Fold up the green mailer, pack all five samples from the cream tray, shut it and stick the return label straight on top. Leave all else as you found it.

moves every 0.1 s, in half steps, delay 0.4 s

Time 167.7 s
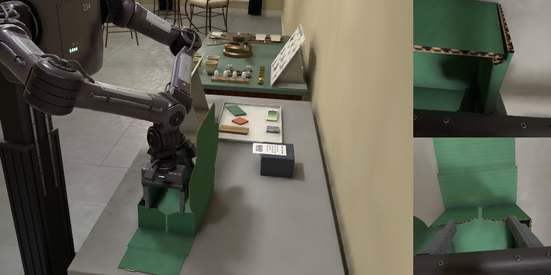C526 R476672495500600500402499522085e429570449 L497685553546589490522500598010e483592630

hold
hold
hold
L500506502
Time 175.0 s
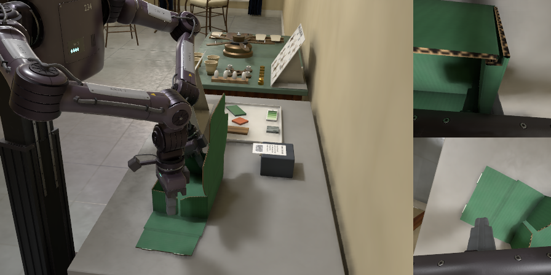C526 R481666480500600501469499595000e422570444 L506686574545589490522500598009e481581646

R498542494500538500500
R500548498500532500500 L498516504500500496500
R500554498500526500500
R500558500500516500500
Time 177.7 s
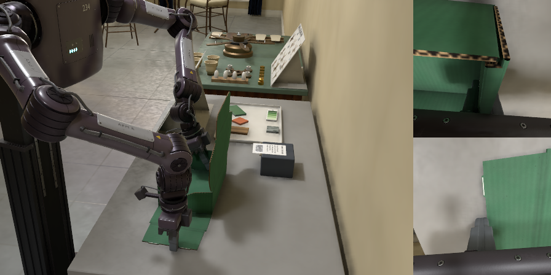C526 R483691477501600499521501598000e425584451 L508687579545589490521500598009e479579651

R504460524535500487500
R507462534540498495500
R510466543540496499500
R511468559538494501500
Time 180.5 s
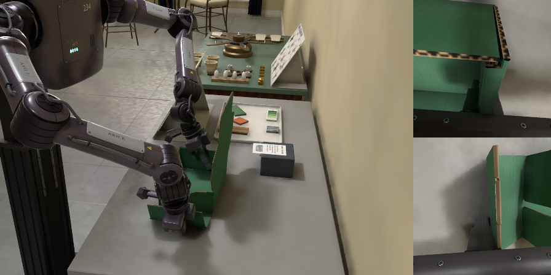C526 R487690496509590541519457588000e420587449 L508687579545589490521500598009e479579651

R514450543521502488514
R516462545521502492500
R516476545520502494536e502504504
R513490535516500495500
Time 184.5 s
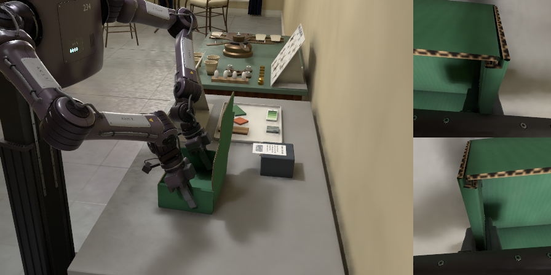C526 R495685519543590490521501598009e428595462 L508687579545589490521500598009e479579651

R502506500500500496500
R500512500499500490500
R500516500499500492500
R498522500
R496526500
R494528500500500500503
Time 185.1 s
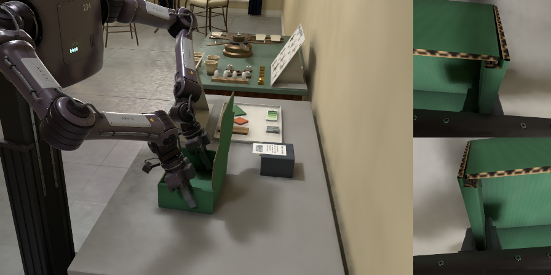C526 R495685519543590490521501598009e428595463 L508687579545589490521500598009e479579651

R494528500500500500497
R494530500
R494530500
hold
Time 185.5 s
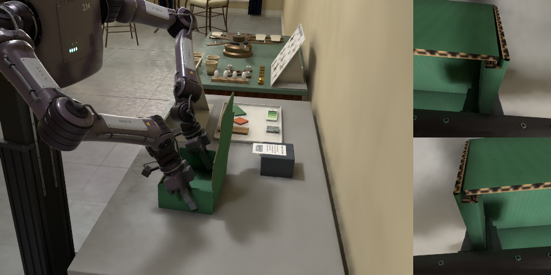C526 R496687519546588490521500598010e428595462 L508687579545589490521500598009e479579651

R494528500500500498496
hold
hold
R496528500498500496497
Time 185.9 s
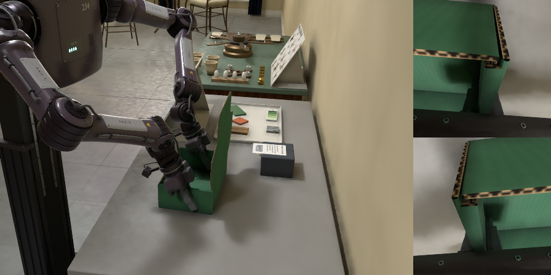C526 R496687519546589490521500598013e428596463 L508687579545589490521500598009e479579650

R496528500498500496506
R496526500500500496500
hold
hold
R496526500500500496510 L496520502
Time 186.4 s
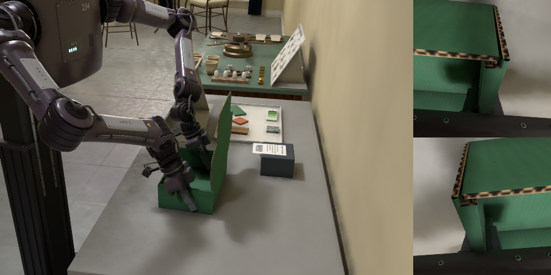C526 R496687519545589490521500598010e428596463 L508687579545589490521500598009e479579651

R496526500500500496504e506498505 L496524502
R496526500498500494500e504498504 L496528502
R498524500
R496514500 L496518502
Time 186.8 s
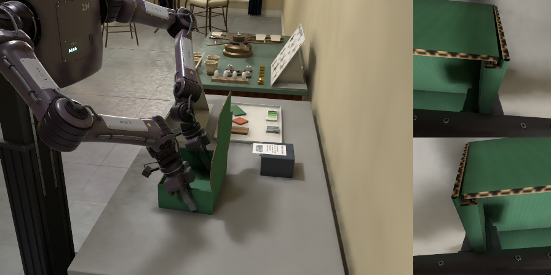C526 R496688519544589490521500598010e428596463 L508687579545589490521500598009e479579651

R496504500498500494517 L496508502500502498521
R498502500
R498502500 L498506502
hold
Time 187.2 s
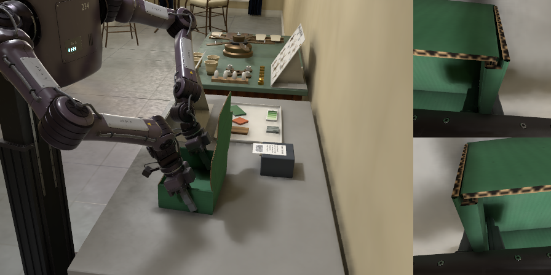C526 R496688519544589491521499598014e428595463 L508687579545589490521500598009e479579650

hold
hold
hold
hold
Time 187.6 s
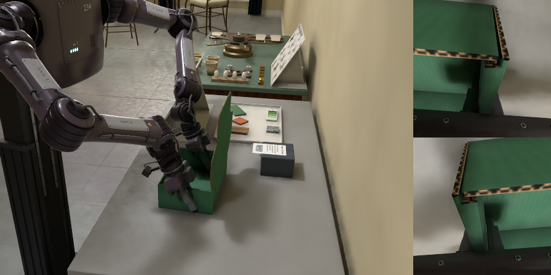C526 R496687519545589491521500598016e428595462 L508687579544589490521500598009e479579651

R494502500 L496506502
R496480502 L498496502
R498450502 L498484502e504488502
R500420502500498498500e505478488 L498466498
R498408498500496500524 L498454496
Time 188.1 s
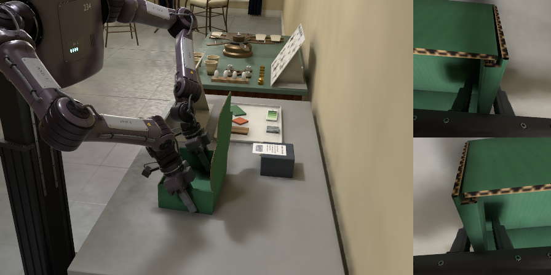C526 R496687519546588490521500598031e428595462 L508687579545589490521500598030e479579651

R493412489500490498500 L500448496500498498500
R486428477500482498500 L500444498
R479446466502472498500 L500442498
R473460460502466498500 L502442500500498502540
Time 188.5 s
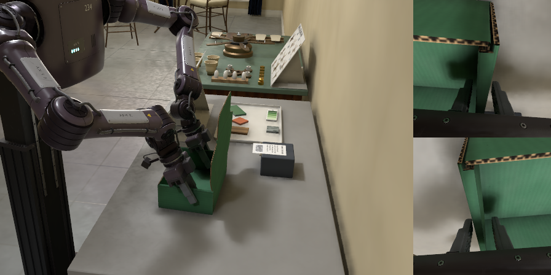C526 R496677519546588491520500598031e428593460 L508683580545589490521500598030e479577652

R471464458502462496500 L502448506502498506500
R471464458504462496500 L503454516503500510500
R470466456504462496500e428456450 L502460526503500516500
R471466458504462496500e428456458 L505464534506500520500
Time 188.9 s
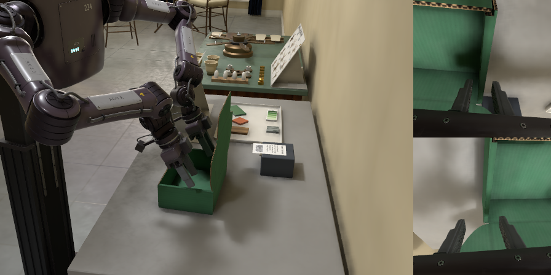C526 R494661515548588498507499600055e422586451 L509671579546588490521500598030e477573656

R469466458502462496500 L505470538506500522500
R468466456502462496500 L507474542504498522500
R468466456504462496500 L508476544504500522500
R468466456504462496500 L508480548506500522500
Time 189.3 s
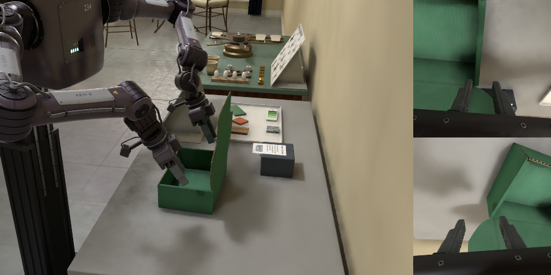C526 R487653505549586513478497598055e407576438 L509661582539592492520500598039e476568659

R468466456502462498500 L508484548506500520500
R468466456502464498500 L508486548504500520500
R466466457504464496500 L508486546504500520500
R468466456504462496500 L506490544503498518500e504488498
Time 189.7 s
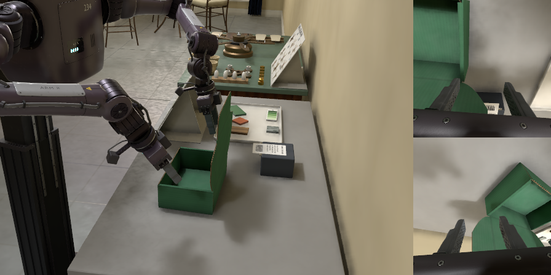C526 R481645496546584529451497587055e391569431 L511654591523597495520500598070e474564662

R469468460502464498500 L505492534503498514500
R473474466502470498500 L504494526503500510500
R484486479502484498500 L501496514502502506500
hold
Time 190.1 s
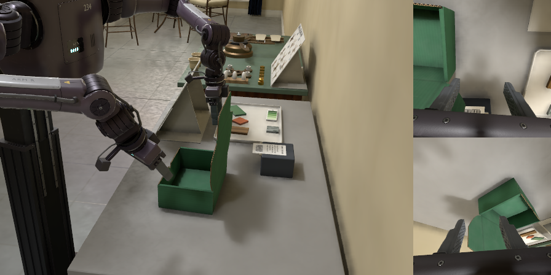C526 R474638486538582543428497570055e379563430 L513651602508600498520500598070e472562664

hold
hold
L498500500
hold
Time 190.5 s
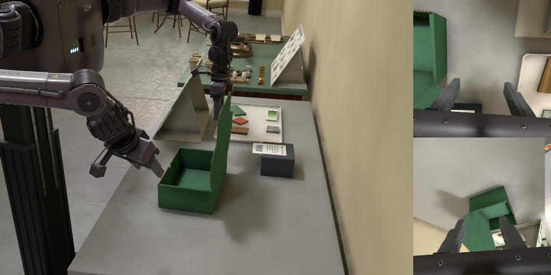C526 R469632479530580551415498553055e375561430 L514650607500600500520500598070e472560664

R496500500 L496500502
hold
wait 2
B500503500
B499511500
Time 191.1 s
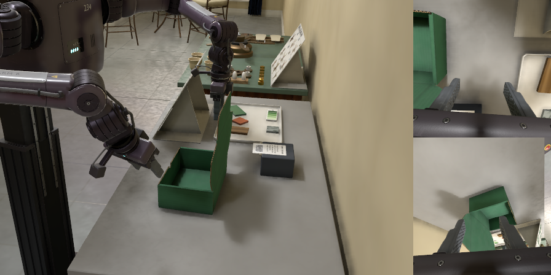C526 R469632479530581551415498553055e375561430 L514650607500600500520500598070e472560664

B498523499
B498535498
B498545499
R501496510 B497552499
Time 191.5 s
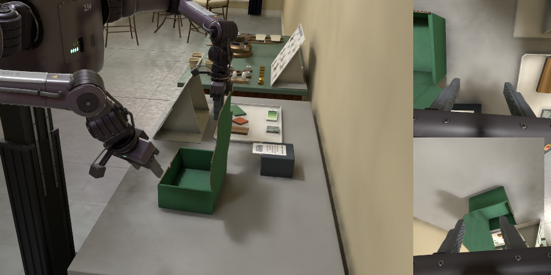C526 R469633479530580551415498553055e375561430 L514650608500600500520500598070e472560665

B497555498
B497556498
R496500496500500500500 B497554498
B497549498
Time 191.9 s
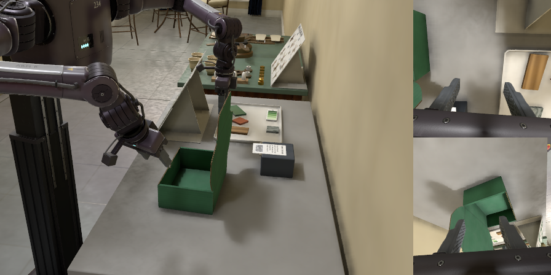C526 R474632495530580551415498553055e380561444 L519650624500600500520500598070e477560678

B497542499
B498533499
B499522499
B500510500
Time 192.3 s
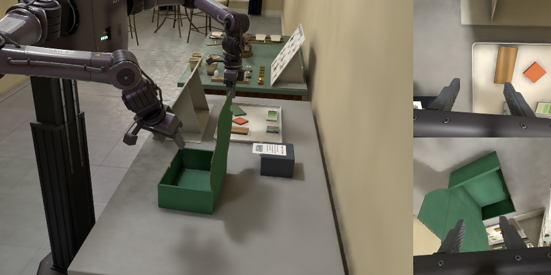C526 R480632515530581551416498554055e386561467 L527650644500600500521500598070e485560700

hold
hold
hold
hold
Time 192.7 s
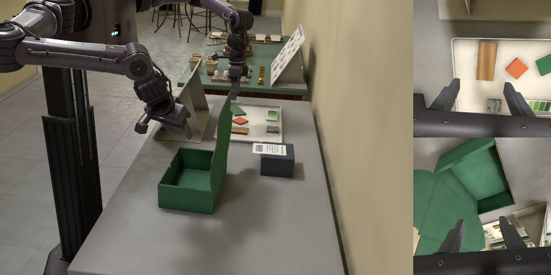C526 R485632531530581550416498554055e390561481 L532650659500600500521500598070e491560714

hold
hold
hold
hold
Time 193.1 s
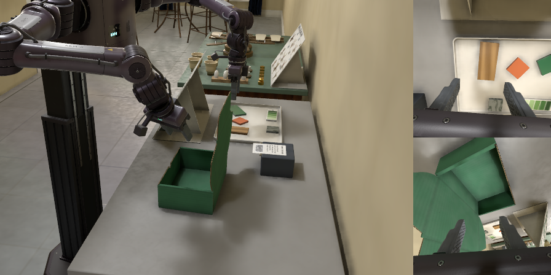C526 R484633529530580551416497554055e391561482 L532650657500600500521500598070e491560715

hold
R498506500e504508500 L498506500e504508496
R498520502e504522500 L498520502e504522496
R498536502e504540500 L498536502e504540498
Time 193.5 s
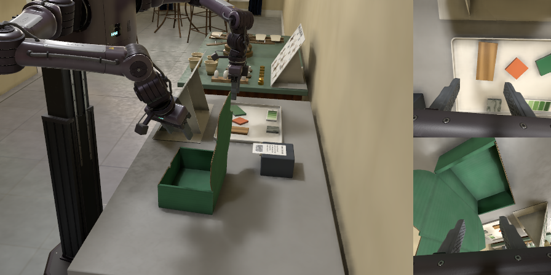C526 R485632530530581551416498554055e391561482 L532650658500600500521500598070e490560715

R498546500e504548500 L498548500e504548496
R498552500e506550500 L498554500e504550496
R498554500e506548500 L498552500e504548496
R498546500e506546500 L498544500e504546498
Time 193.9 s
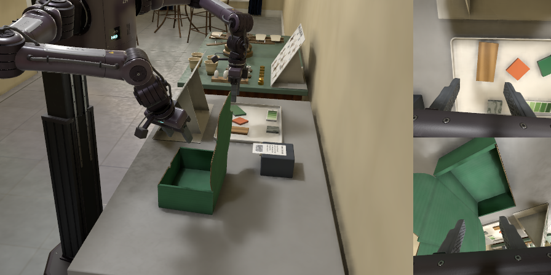C526 R485636530530581551416498554055e391563482 L532653658500600500521500598070e491562715

R498532500e502544500 L498532500e502542498
R496516502e502530500 L498516502e502530498
L498504502e502512498
R498500500 Le504502496
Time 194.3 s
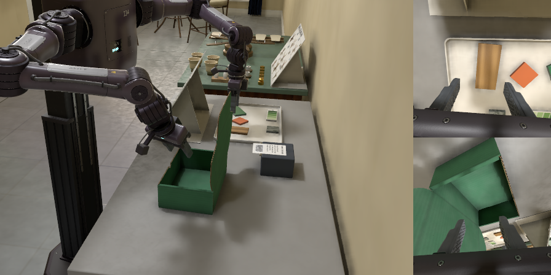C526 R485646530530581551416497554055e391573482 L532664658500600500521500598070e491573715

hold
hold
L498504500
L500526506
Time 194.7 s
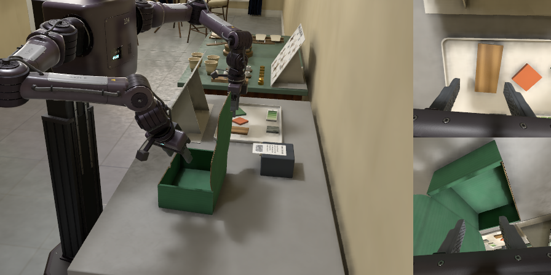C526 R485651530530581551416498554055e391579482 L532668658500600500521500598070e490579715

L503552512
L503570514
L503578514
L503566510
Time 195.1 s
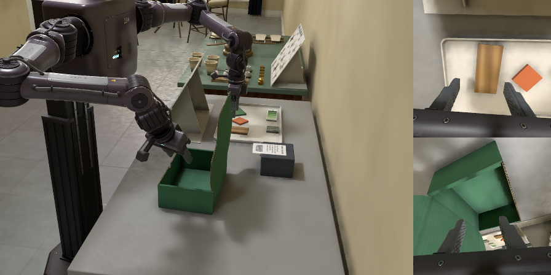C526 R485651530530581551416498554055e391579482 L532670658500600500521500598070e490579715

L500544504
L496520500
L496506500
hold
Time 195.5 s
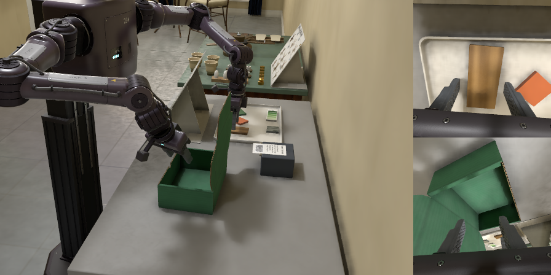C526 R485651530530581551416498554055e391579482 L533685661499600500521500598070e492583713

L498498500500500500474
Le506496496
hold
hold
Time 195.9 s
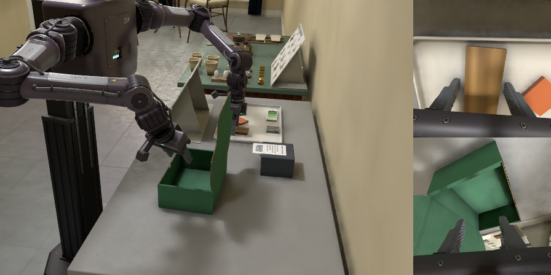C526 R485651530530581551416498554055e391579482 L533690661500600500521500598070e492585712

hold
hold
hold
hold
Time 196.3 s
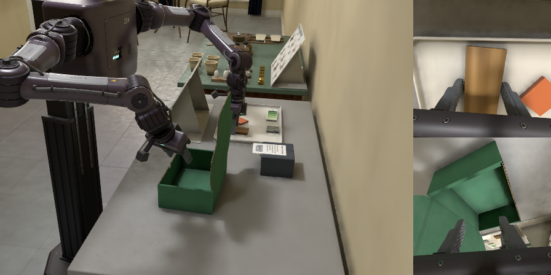C526 R485651530530581551416498554055e391580482 L533690661500600500521500598056e493585712

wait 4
L498472500
L498444498
L491428487500506500500
L482424471500514500500
R498498500 L474426450500526500500
L466432432500534500500e526480476
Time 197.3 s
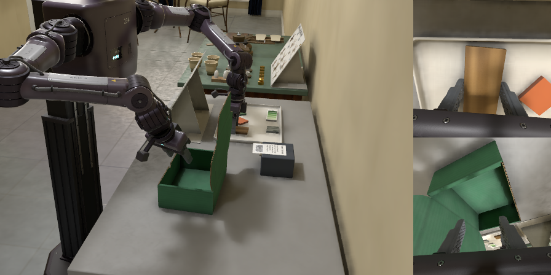C526 R485651530530581551416498554055e391579482 L533688661500600500521500598055e492584713

L462436425500536500500e535468465
Re504498500 L462438423500536500500e539460457
L460444423500538502500e540452447
L458452423500538502500e539442441
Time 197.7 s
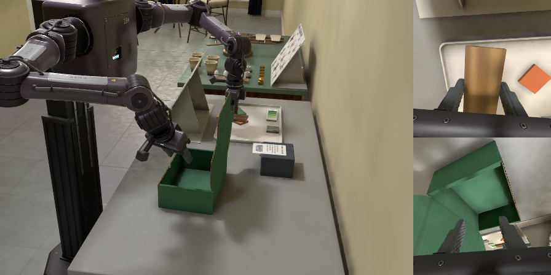C526 R485651530530581551416498554055e391579482 L530672655500600500532500595055e492580714

L457458419500538500500e538436427
L457464415500536500500e534430421
L455472413500536500500e529434409
L455478413500538500500e525454408
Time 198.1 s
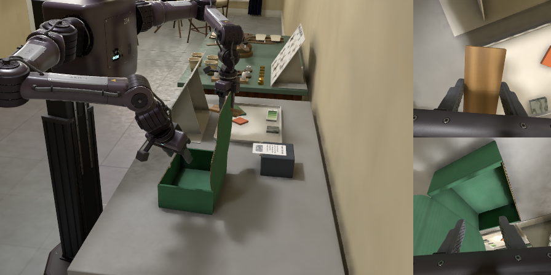C526 R485651530530581551416498554055e391579482 L522658638500600500557500582055e499572705

L453484412500538500500e523476408
L453490410498536500500e516484404
L452494408498536500500
L454492407498536500500
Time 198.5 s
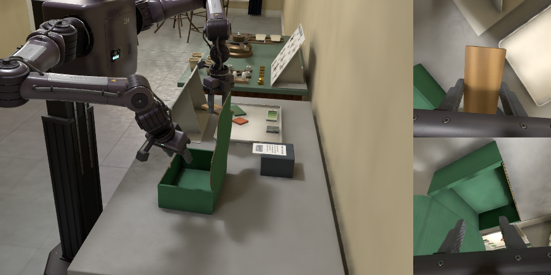C526 R485651530530581551416498554055e391579482 L512651619500600500578500563055e506557688

L457496411500538500500
L461504413500538500500
L471518416498536500500e489508409
L484534421498536500500e485512415
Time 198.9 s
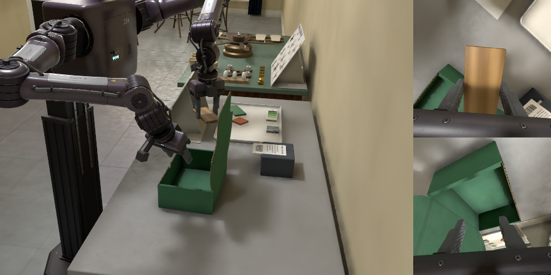C526 R485651529530581551416497554055e391579482 L502648598500600500592500538055e510552667

L498552428498536500500e483526419
L509566435498536500500e484544425
L510578449498530500500e487556439
L507582465498520498500
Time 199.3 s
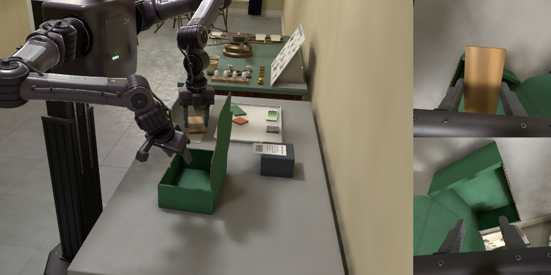C526 R485651529530581551416498554055e391579482 L494650578500600500599500511055e509553645

L505584484498510498500
L502584496
L502578502
L500566504
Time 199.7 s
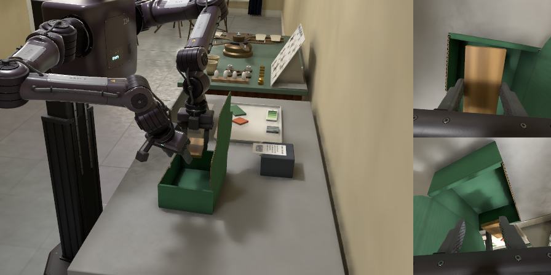C526 R485651529530581551416498554055e391579482 L495664563499600500599501484055e505561629

L500546504e493528485
L498528502500500500515
L500512502
hold
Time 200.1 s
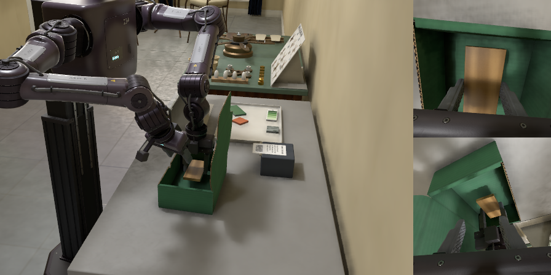C526 R485651529530581551416498554055e391579482 L495682560500600500598500480055e504573623

hold
hold
hold
hold
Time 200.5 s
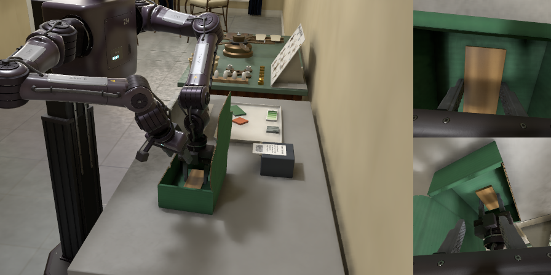C526 R485651529530581551416498554055e391579482 L495690560500600500598500480055e502577622

hold
hold
L498498504
hold
L500498504
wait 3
L498472502
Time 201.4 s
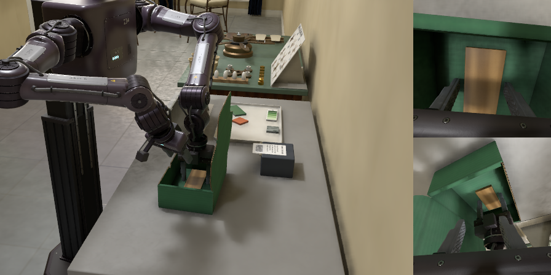C526 R485651529530581551416498554055e391580482 L496690561500600500598500480070e502577622

L498442504
L498416506
L497406512500498500500e508442521
L501410538500496500500e513438541
L502426568500494500500
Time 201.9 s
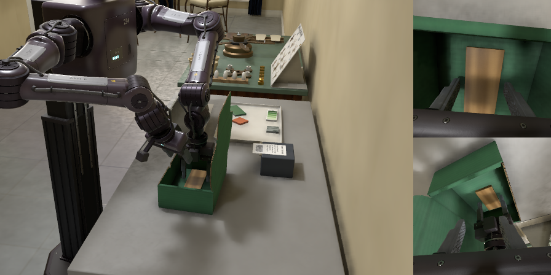C526 R485651529530581551416497554055e391580482 L496686561500600500598500480070e503576623

L503448592500490500500
L505470606500490500500
L507480612502490502500
L511484613502488502500e508480600
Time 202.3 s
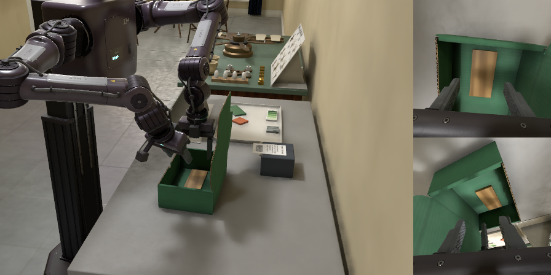C526 R485651529530580551416498554055e391579482 L496667566500600500598500482070e506563630

L519488611500488500500
L527492608500488500500
L537498607500488500500
L545504605502490500500
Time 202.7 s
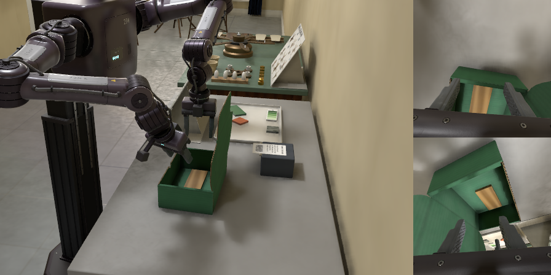C526 R485651530530581551416498554055e391579482 L497660589500600500599500490070e511558651

L548508602502490500500e473504592
L550510600500490500500
L550510600500488500500e463530589
L548510600502488500500e461536583
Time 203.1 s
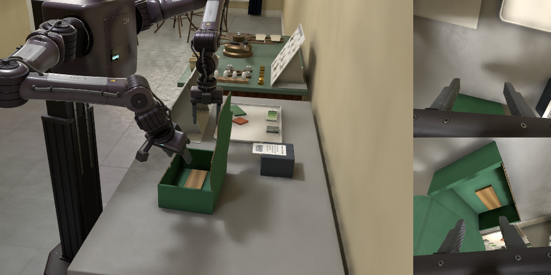C526 R485651529530581551416498554055e391579482 L505659613500600499600500499070e510556676

L546512603500490500500e456526572
L544512603500490500500e453524566
L538512603502488500500e453534560
L535514606502488500500
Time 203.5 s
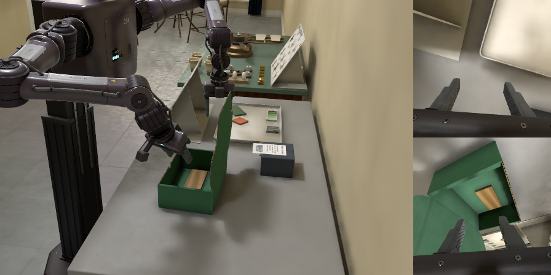C526 R485651529530581551416498554055e391579482 L516661635500600499600500507070e502559698

L533516606500488498500
L531514606500488498500
L527514606502490500500
L525516606502490500500
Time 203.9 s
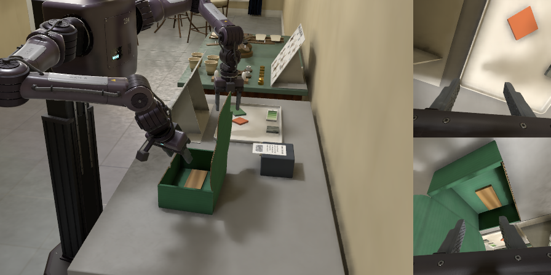C526 R485651530530581551416498554055e391579482 L525664657499600500599501516070e491566714

L525516606500488500500
L525516606500488498500
L525518606502490498500
L522520599502490500500
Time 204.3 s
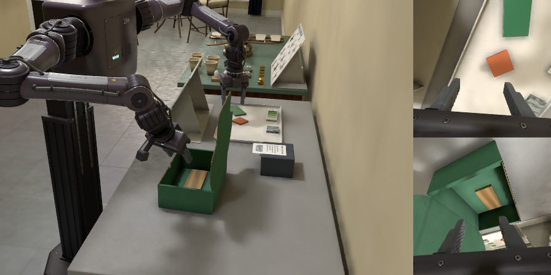C526 R485651530530581551416498554055e391579482 L532668681500600500597501524070e480572724

L514530569502492500500
L507538536
L501526512
hold
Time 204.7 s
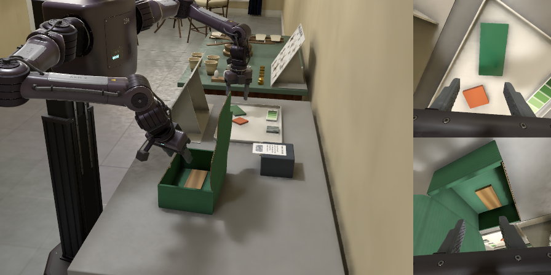C526 R485651530530581551416498554055e391579482 L538672705500600499595500532070e473575727

L496498498
hold
hold
hold
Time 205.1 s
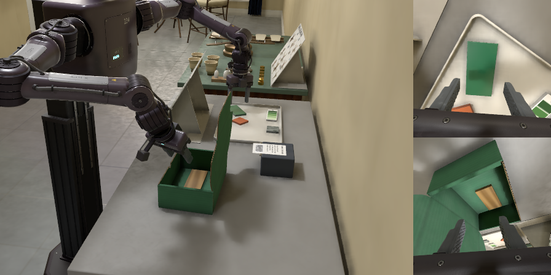C526 R485651530530581551416498554055e391579482 L540679712500600500594500534070e475575726

L498498496
hold
L498498496
hold
hold
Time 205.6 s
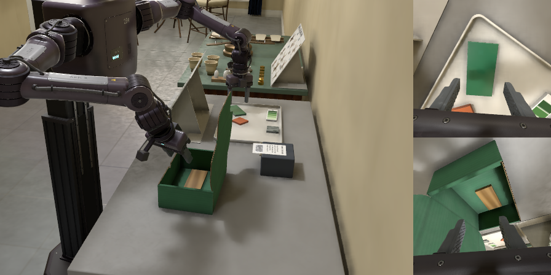C526 R485651530530581551416498554055e391579482 L540679712500600500594500534070e475575727

hold
L496524500
L494548500
Re504502502 L496550500e519512488
